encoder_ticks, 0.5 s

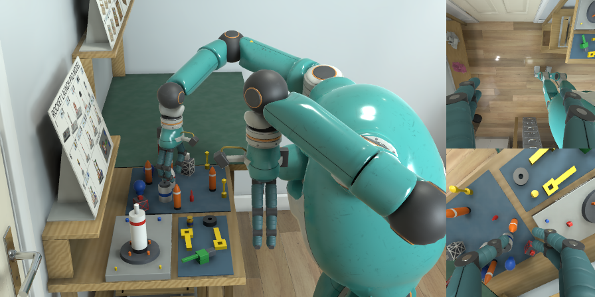R joints 101 68 -87 108 97 -76 -2, 461 -203 134, 1 1 -100, 46 89 1, 37, tips 0 -27 145, 12 27 147, -12 26 146. L joints 129 117 -78 124 -56 113 -50, 259 390 369, 0 0 -100, 0 -100 0, 126, tips 0 75 145, 12 -74 147, -12 -74 147. Torso joints 463. Base. Camera 337 1277 941, -1 -90 -44, -100 1 0
3194,2821,1058,3278,3153,1178,2025,37,0,-27,145,12,27,147,-12,26,146,3515,3384,1157,3461,1414,3333,1483,126,0,75,145,12,-74,147,-12,-74,147,463,0,0,2048

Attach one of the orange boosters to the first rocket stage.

3166,2845,1048,3295,3131,1194,2013,37,0,-28,146,12,27,146,-12,27,147,3515,3383,1156,3462,1413,3332,1484,126,0,75,145,12,-74,147,-12,-74,147,463,0,0,2048
